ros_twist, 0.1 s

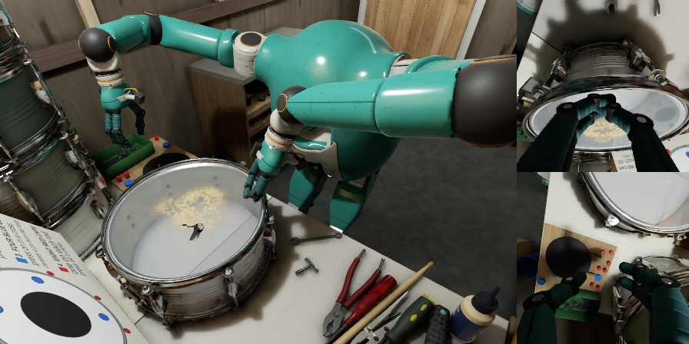R 462 -343 980, 4 2 -100, 92 38 4, 46, tips 0 -32 145, 12 31 147, -12 31 146. L 390 25 914, 34 -28 -90, 74 67 7, 0, tips 0 -5 140, 12 9 138, -12 -1 146. Base. Camera 718 377 1378, -55 -54 -64, -65 75 -7

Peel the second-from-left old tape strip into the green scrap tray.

right_twist: {linear: {x: 0.071, y: 0.275, z: 0.018}, angular: {x: 0.02, y: 0.02, z: 0.22}}
right_gripper: {position: 0.050}
right_thumb: {thumb_x: 0.000, thumb_y: 0.000, thumb_z: 0.000}
right_index: {index_x: 0.000, index_y: 0.000, index_z: 0.000}
right_middle: {middle_x: 0.000, middle_y: 0.000, middle_z: 0.000}
left_twist: {linear: {x: 0.000, y: 0.000, z: 0.000}, angular: {x: 0.00, y: 0.00, z: 0.00}}
left_gripper: {position: 0.000}
left_thumb: {thumb_x: 0.000, thumb_y: 0.000, thumb_z: 0.000}
left_index: {index_x: 0.000, index_y: 0.000, index_z: 0.000}
left_middle: {middle_x: 0.000, middle_y: 0.000, middle_z: 0.000}
cmd_vel: {linear: {x: 0.000, y: 0.000}, angular: {z: 0.00}}
